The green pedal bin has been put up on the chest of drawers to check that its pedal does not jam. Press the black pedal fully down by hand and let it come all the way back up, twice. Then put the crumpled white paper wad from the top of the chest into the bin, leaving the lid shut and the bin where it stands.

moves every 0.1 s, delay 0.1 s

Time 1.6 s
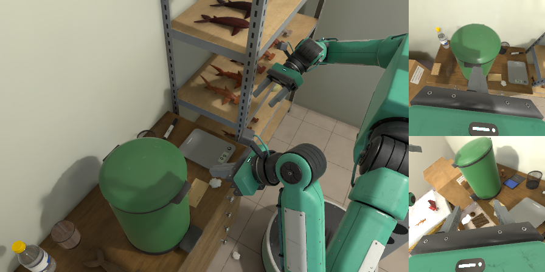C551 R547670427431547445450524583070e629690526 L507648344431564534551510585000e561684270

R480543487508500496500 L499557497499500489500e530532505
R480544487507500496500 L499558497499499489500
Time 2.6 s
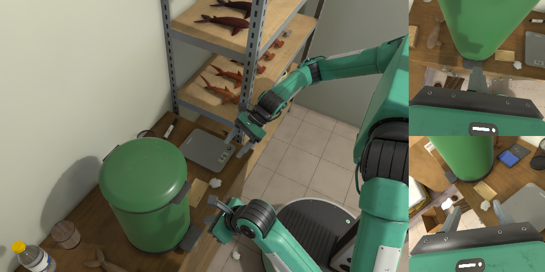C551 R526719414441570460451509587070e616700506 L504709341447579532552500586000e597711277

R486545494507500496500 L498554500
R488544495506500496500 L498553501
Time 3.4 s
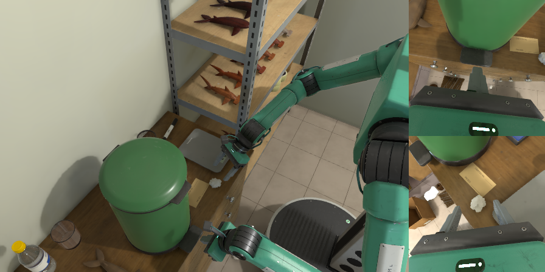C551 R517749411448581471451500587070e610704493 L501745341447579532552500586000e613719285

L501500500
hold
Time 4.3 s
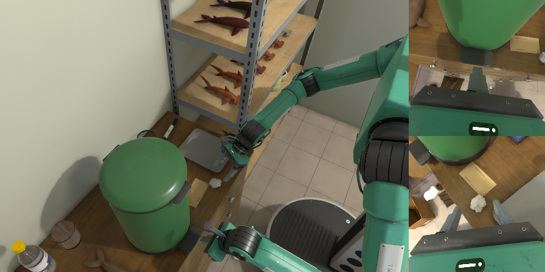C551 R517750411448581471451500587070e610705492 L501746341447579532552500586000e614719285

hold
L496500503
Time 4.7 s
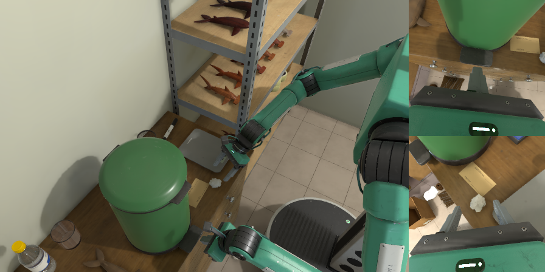C551 R517749411448581471451500587070e610705493 L500746341447579532552500586000e613720285

L480507512
L479510513
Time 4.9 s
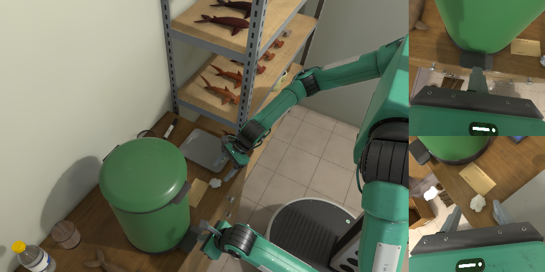C551 R517750411448581471451500587070e610705493 L497747343447579532552500586000e609721287

L482513511
L489513507
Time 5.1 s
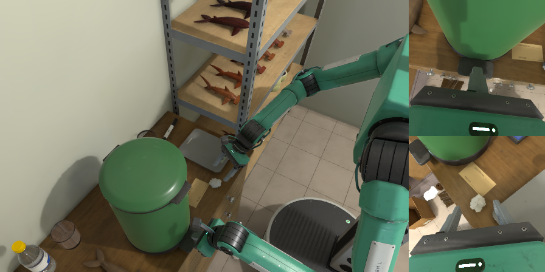C551 R517750411448581471451500587070e610705493 L492749346447579532552500586000e604722289

L496512504500501500500
L500512501
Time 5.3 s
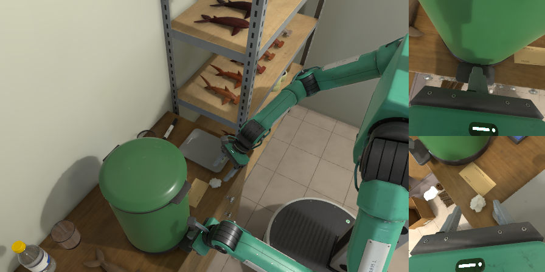C551 R517750411448581471451500587070e610705493 L489753348447579532552500586000e602723291

L501511501
L501511501
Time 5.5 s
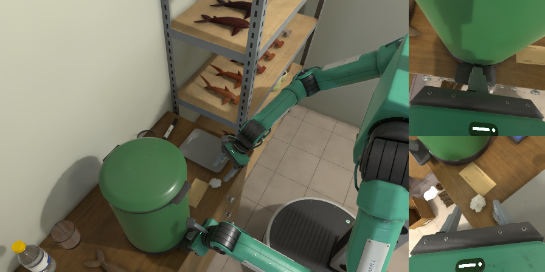C551 R517750411448581471451500587070e610705493 L488755348448579532552500585000e602724291

L501515501
R500500500500500499500 L501519500
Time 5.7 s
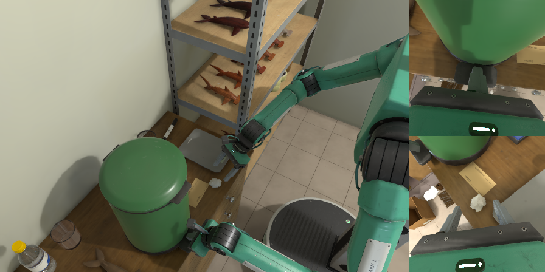C551 R518749411448580471451500587070e610705493 L488756348447578532552500585000e602724292

L501521500
L501521500
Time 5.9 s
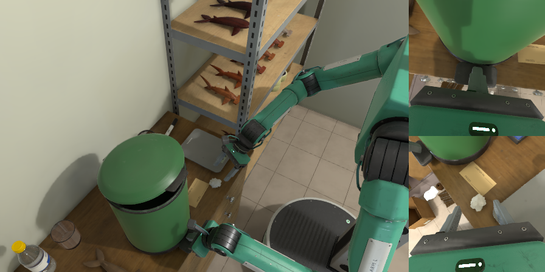C551 R518749411448581471451500587070e610705492 L488757348446578533552500585000e602724292

L501520501
L501517501
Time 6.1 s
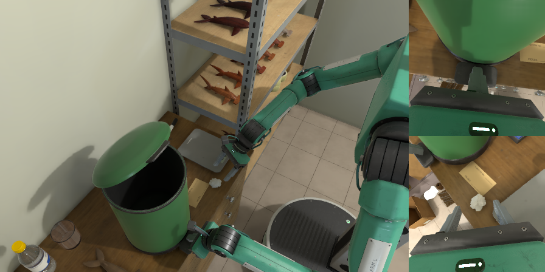C551 R518749411449581472451500587070e610705492 L488760348446578533552500585000e603724292

L502515500
L502512500
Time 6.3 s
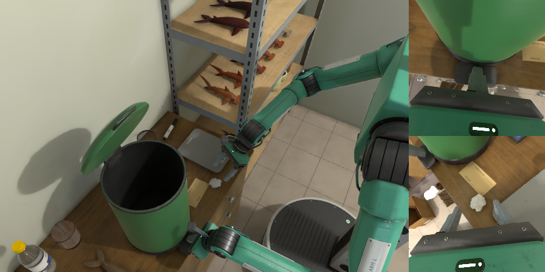C551 R518750411449581472451500587070e610705492 L488762348447578533552500585000e603725293

L502513500
hold
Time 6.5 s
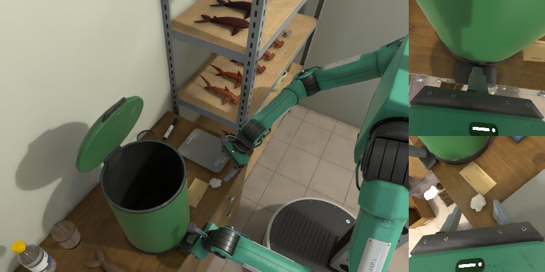C551 R518749411449581471451500587070e610705492 L488762348446578533552500585000e603725293

hold
L502508500
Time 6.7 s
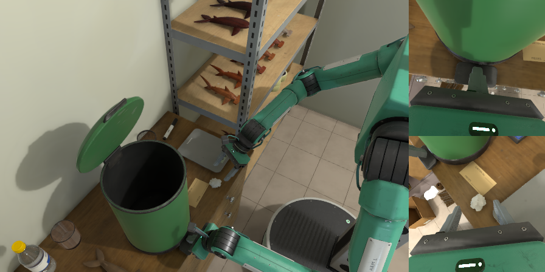C551 R518749411449581471451500587070e610705492 L488762348446577533552500585000e603725293

L502502500
L502497500
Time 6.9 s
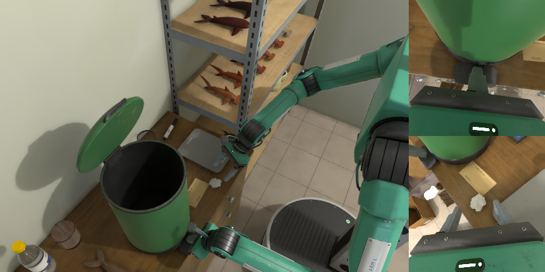C551 R518750411449581471451500587070e610705492 L488762348446578533552500585000e603725293

L502492500
L502488500
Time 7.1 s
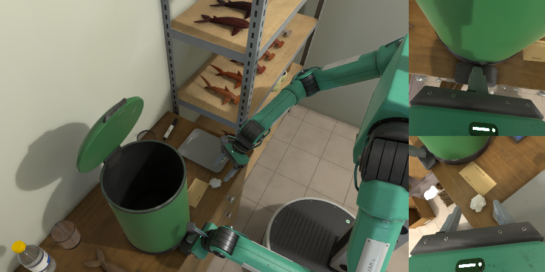C551 R517750411449581471451500587070e610705492 L488762348448579532552500585000e603725293

L502487500
L502489501
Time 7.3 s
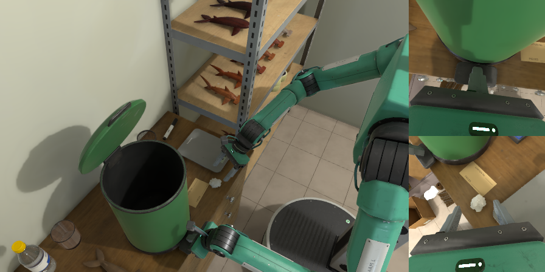C551 R517749411449581471451500587070e610705493 L488759348448579532552500585000e603724292

L501491501
L501492500
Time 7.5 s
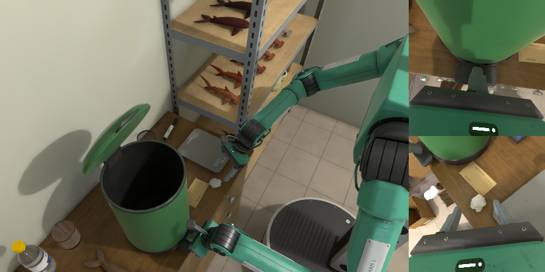C551 R517749411449581471451500587070e610705493 L489757348448579532552500585000e602724292

L501492500e499501503
L501493500e499501503
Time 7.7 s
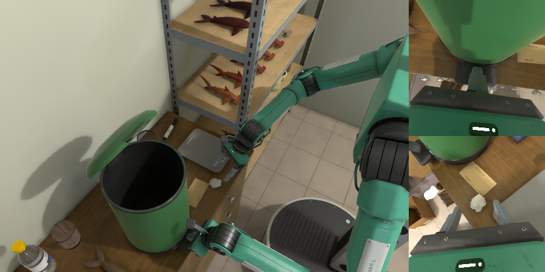C551 R517749411449581471451500587070e610705493 L488756348448579532552500585000e602724291

L501494501
L501494501
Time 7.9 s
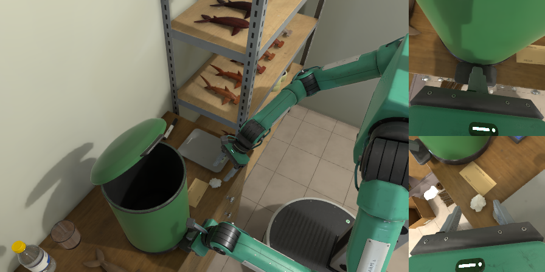C551 R517749411449581471451500587070e610704493 L488755348448579532552500585000e602724292

hold
L501501500
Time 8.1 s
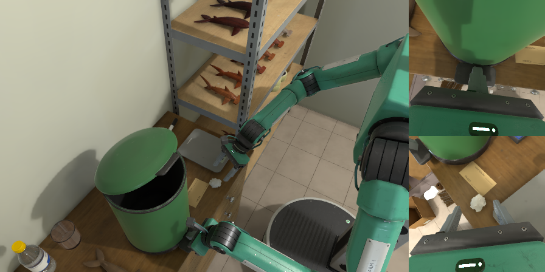C551 R517749411449581471451500587070e610704493 L488754348448579532552500585000e602724292

L501507500
L502511500
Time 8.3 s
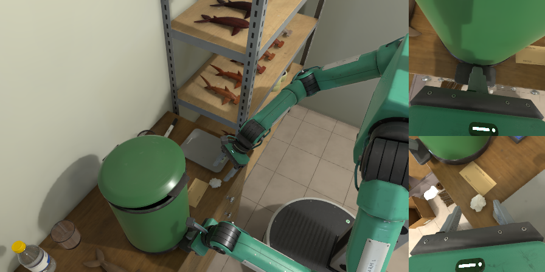C551 R517749411449581471451500587070e610704493 L488755348448579532552500585000e602724292

L502512500
L502517500
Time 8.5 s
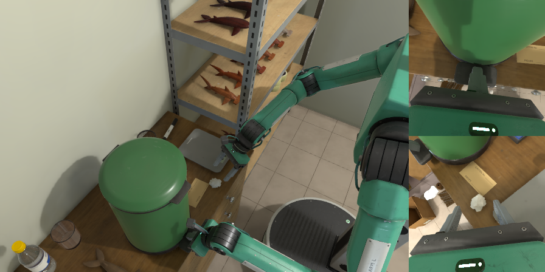C551 R518749411449581471451500587070e610704492 L488756348447578533552500585000e602724292

L502521500
L502523500
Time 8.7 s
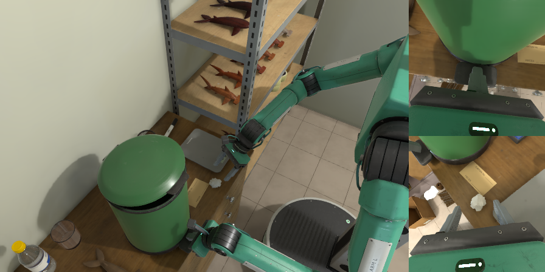C551 R518749411449581471451500587070e610704492 L488757348446578533552500585000e603724293

L502522500
L502520500
